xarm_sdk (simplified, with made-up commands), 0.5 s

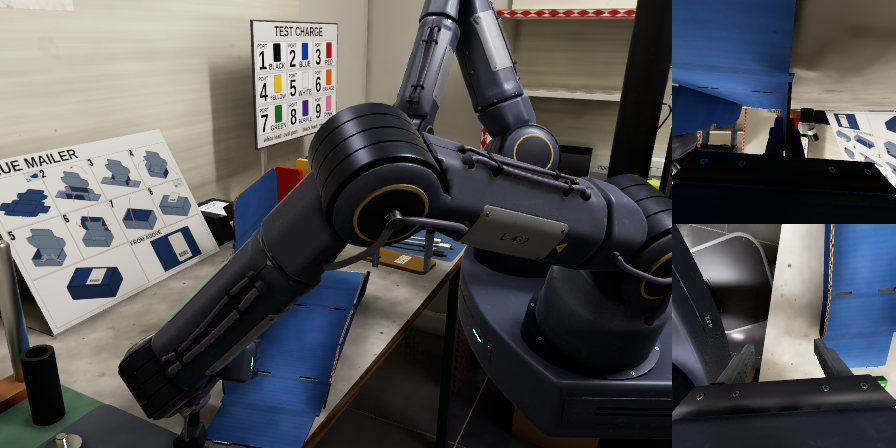R 270 -137 87, 0 0 -100, 98 -19 0, 80. L 522 83 47, -17 -90 -39, 98 -19 1, 3. Base. Camera 381 771 469, 1 -95 -33, -100 -1 1
right.set_servo_cartesian([270.1, -137.4, 86.5, -179.9, 0.0, 78.8])
right.set_gripper_position(616)
left.set_servo_cartesian([522.4, 82.7, 47.4, 178.4, 67.1, 77.4])
left.set_gripper_position(20)
base.move(0.0, 0.0, 0.0)

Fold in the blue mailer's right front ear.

right.set_servo_cartesian([298.0, -146.1, 24.7, -179.8, 0.0, 78.8])
left.set_servo_cartesian([522.4, 81.8, 47.5, 178.0, 66.0, 76.9])
left.set_gripper_position(8)
base.move(0.1, 0.0, 0.0)
